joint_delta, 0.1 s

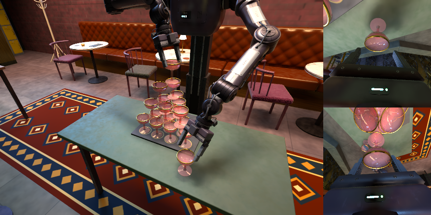R joints 87 29 -84 110 -72 -6 101, 447 34 1170, 14 37 -92, -93 36 0, 79. L joints 53 33 -86 56 -27 -7 72, 640 200 872, 46 -26 -85, 49 87 0, 96. Torso joints 916. Base. Camera 1124 351 1399, -74 -41 -53, -48 88 -2

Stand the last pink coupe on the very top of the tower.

R463466466465545452482492 L500500500501501499500500 T501
